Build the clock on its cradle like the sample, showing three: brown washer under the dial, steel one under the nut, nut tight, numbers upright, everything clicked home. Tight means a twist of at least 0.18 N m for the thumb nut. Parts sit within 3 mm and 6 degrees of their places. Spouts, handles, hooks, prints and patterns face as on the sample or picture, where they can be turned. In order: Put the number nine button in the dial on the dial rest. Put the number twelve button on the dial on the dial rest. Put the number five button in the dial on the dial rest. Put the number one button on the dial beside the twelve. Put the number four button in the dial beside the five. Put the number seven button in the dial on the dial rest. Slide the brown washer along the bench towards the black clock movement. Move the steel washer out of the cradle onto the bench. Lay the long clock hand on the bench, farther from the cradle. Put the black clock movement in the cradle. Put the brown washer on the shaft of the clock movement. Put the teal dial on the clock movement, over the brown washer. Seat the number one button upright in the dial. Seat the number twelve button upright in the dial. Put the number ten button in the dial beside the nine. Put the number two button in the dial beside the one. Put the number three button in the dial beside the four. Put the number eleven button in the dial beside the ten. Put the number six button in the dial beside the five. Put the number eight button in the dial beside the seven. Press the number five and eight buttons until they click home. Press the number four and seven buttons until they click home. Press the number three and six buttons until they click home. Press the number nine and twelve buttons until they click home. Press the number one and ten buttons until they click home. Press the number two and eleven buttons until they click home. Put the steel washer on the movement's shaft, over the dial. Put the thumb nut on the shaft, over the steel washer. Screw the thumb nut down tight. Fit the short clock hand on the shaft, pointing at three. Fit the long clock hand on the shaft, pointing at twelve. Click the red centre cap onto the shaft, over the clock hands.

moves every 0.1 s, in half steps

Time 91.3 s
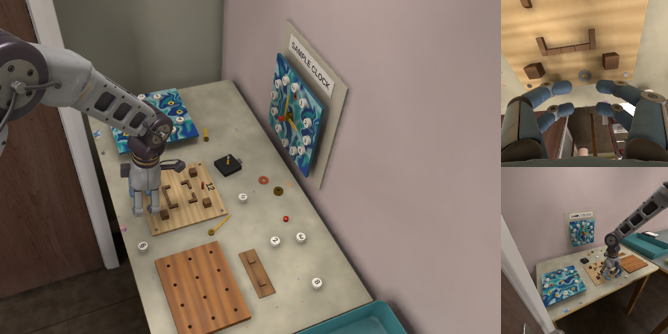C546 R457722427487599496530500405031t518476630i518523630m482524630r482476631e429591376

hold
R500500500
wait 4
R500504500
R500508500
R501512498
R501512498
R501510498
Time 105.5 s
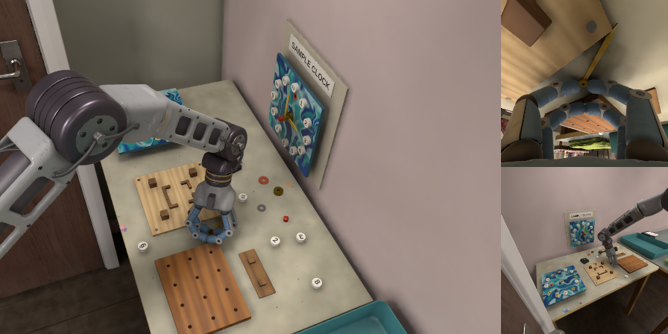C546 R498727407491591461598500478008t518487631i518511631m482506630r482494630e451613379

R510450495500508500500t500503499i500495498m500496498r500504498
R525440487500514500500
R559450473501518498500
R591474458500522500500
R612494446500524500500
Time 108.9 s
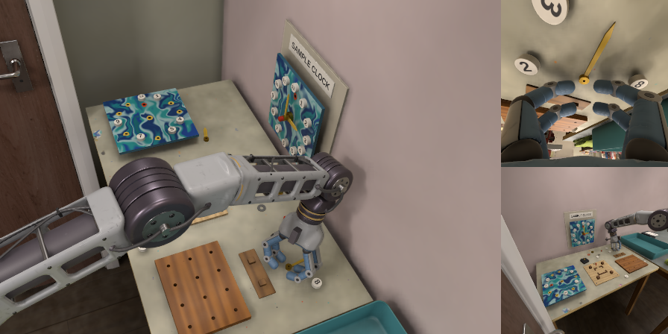C546 R542726386476591467581500441024t518480631i518520630m482520631r482480631e477639364

R473476558508482501500t500504499i500495498m500495498r500505498
R461480588511474499500t500499500i500500501m500500501r500500501
R452480604513470498500t500501499i500498499m500497499r500503499
R447482613515466499500t500499500i500501501m500501501r500499501
R446482615515464499500
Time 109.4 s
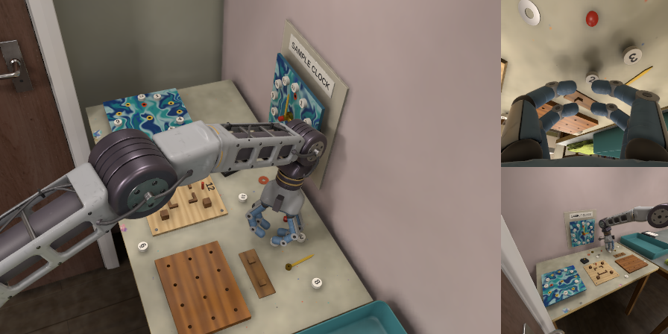C546 R532720408484595472592504461018t518483630i518517630m482516630r482483630e469633373

R445482617515462499500t500500501i500500501r500499501
R448482616516460497500
R446482615514460496500
R446482615512462495500
R446484615512464495500
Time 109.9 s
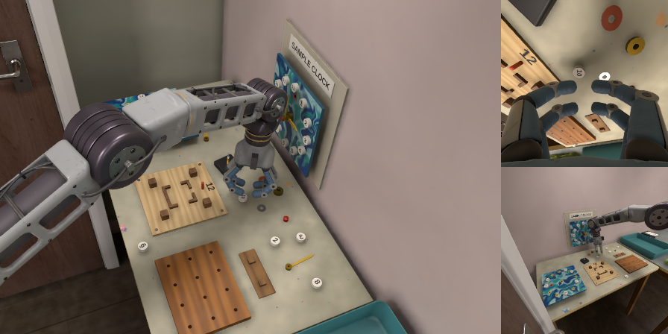C546 R519715437495598480600504494019t518483631i518517630m482517630r482482631e458632385

R449484612510464495500
R453488600508468496500
R460496584507474498500
R476504555505484497500
R488514530503490499500
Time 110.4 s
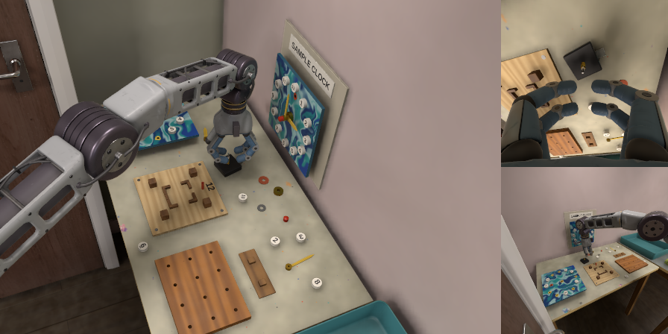C546 R509713460502599485598501519019t518483631i518517630m482517630r482482631e450640395

R496512511
hold
R500500500
hold
hold
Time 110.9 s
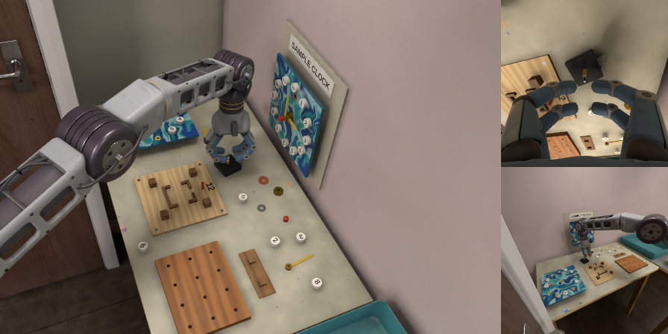C546 R509715462502599486598501521019t518483631i518517630m482517630r482482631e450642396

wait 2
R500510500
R502522501
R502536501
R503542499t500502500i500498500m500499500r500502500
R501538498t500505500i500495500m500495500r500505500
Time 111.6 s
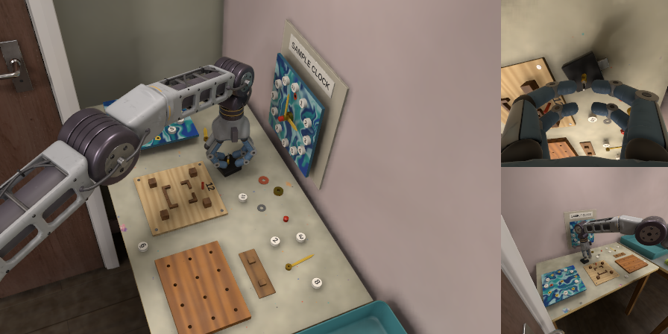C546 R509720462502599486598501521019t518483631i518517630m482517630r482482631e450645397

R500528500t500505500r500505500
R500516500t500504500i500495500m500495500r500505500
R500508500t500503500i500495500m500495500r500505500
R500502500t500503500i500495500m500495500r500505500
Rt500503500i500495500m500495500r500505500
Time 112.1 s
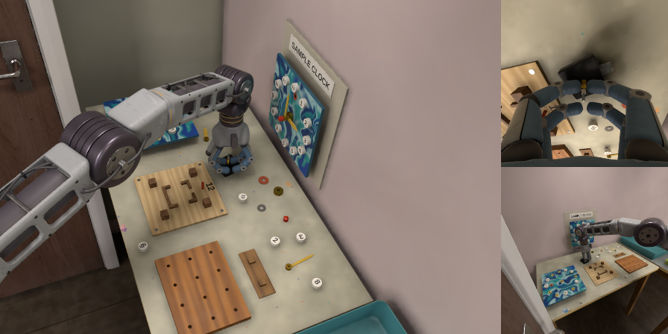C546 R509725462502599486598501521005t518489631i518510631m482510631r482490631e450646397

Rt500499500i500501500m500495500r500505500
Rt500500499i500498499m500499500r500501499
Rt500504497i500493496m500495497r500505496
Rt500508495i500487493m500491493r500510493
Rt500510494i500485491m500488491r500513491
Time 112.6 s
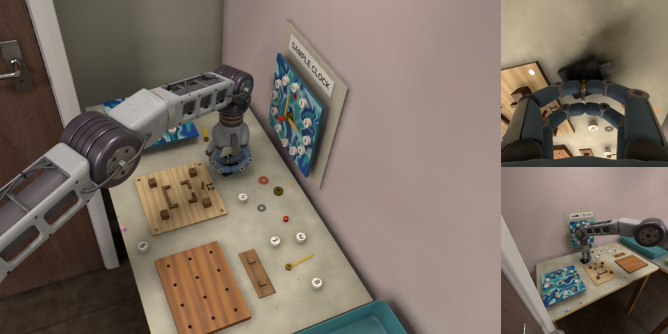C546 R509725462502599486598501521003t518490630i518508630m482506629r482494629e450647397

hold
Rm500488492
R500494500501500498500
R500482500501502498500
R493462496501504498500
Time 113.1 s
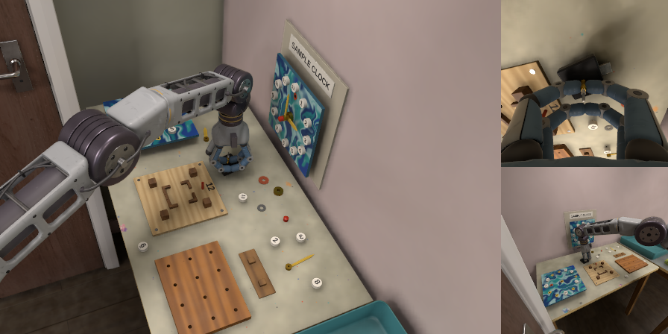C546 R509723462503599486598500521002t518490630i518508630m482506629r482494629e450645397

R483442488499508497500
R464442474497510495500
R448466458498514493500
R434490443498514493500
R424500431498516493500
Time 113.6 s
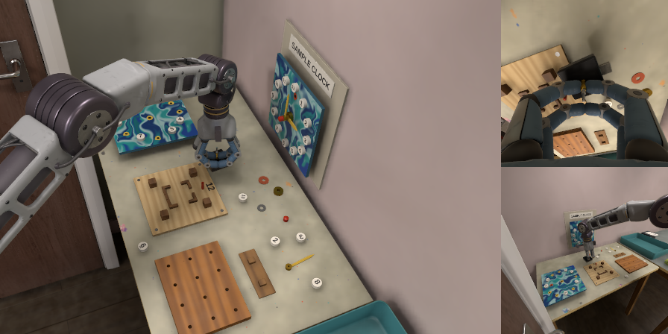C546 R499714454506599485599495512002t518490630i518508630m482506629r482494629e443621392

R413504419496518492500
R410504414496518492500
R418506423496516492500
R441512443
R465518466498504499500
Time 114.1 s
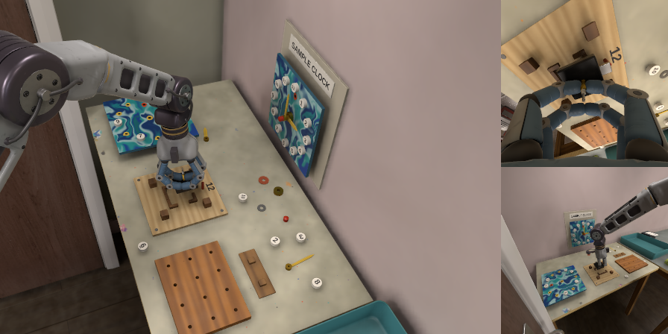C546 R481715437511598482599489499002t518490630i518508630m482506629r482494629e431599383

R484518484
hold
hold
hold
hold
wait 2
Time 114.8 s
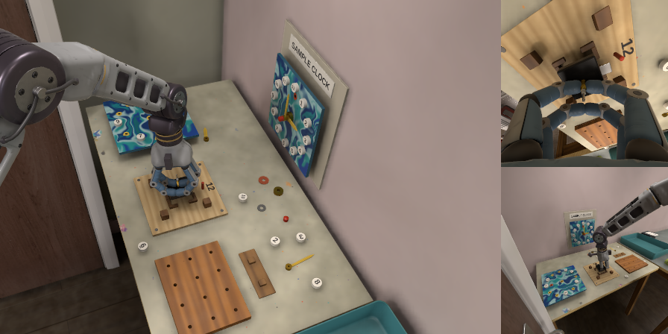C546 R478718434510598481599489499002t518490630i518508630m482506629r482494629e431599383

R500502500
R502504501501496496500
R504508499502492494500
R504510499502492494500
R503512499
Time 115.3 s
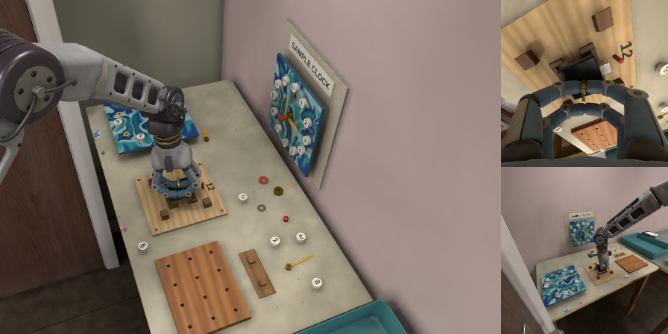C546 R478719434514598483599487502002t518490630i518508630m482506629r482494629e430599383

R500512500
R497508501
R496504501
R496500501501500503500
R497502501502500507500
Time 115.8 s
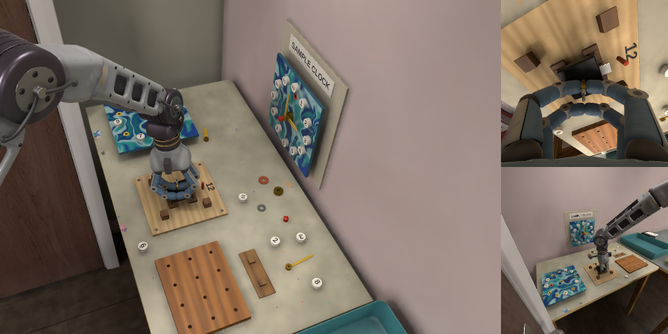C546 R478721434513598483599487503002t518490630i518508630m482506629r482494629e430599383

R502504501505500512500
R504508499506500514500
R504508499506500513500
R504508499505500510500
R503506499
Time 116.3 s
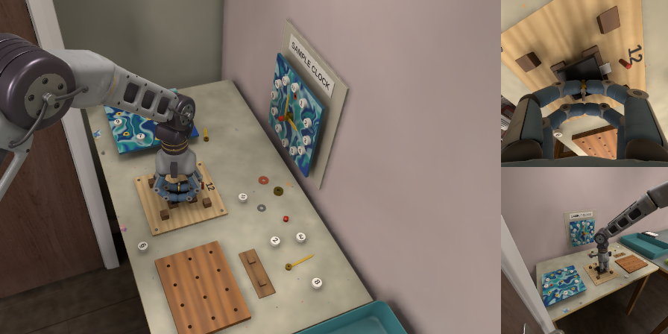C546 R478722434504599487600496502002t518490630i518508630m482506629r482494629e434601382

R503506499t500506497i500491495m500492496r500508496
Rt500501499i500498499m500498499r500502499
Rt500499500i500501500m500501500r500499500
hold
Rt500499500i500501500m500501500r500499500
Ri500501500m500501500r500499500
Rt500496500i500504500m500504500r500496500
Rt500494500i500506500m500507500r500493500
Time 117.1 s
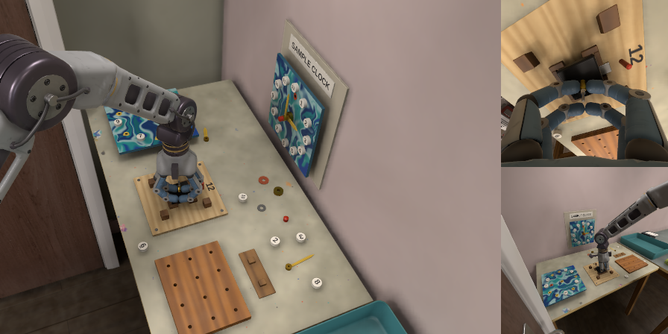C546 R478723434503599488600497502008t518487630i518511631m482508630r482492630e435601382

Ri500505500r500493501
Rt500499500m500505501
Rt500502500
hold
Rt500499500i500502500m500503500r500497500
hold
